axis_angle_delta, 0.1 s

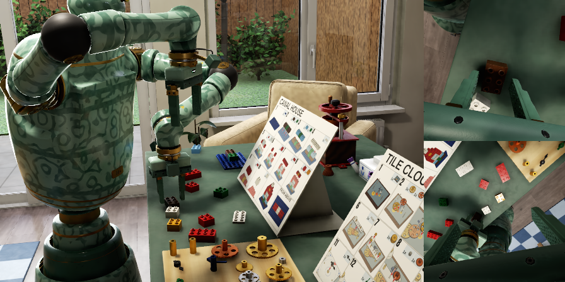R 450 -119 300, 0 0 -100, 0 -100 0, 110. L 336 -6 30, 0 0 -100, 75 66 0, 48. Base. Camera 947 -1151 560, -37 89 -27, 93 38 -4

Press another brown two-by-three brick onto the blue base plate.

right position: 0.0 0.0 0.0
left position: -0.1 -0.1 -1.1; rotation: -1.00 0.05 0.00 0.5
base: 0.0 0.0 0.0
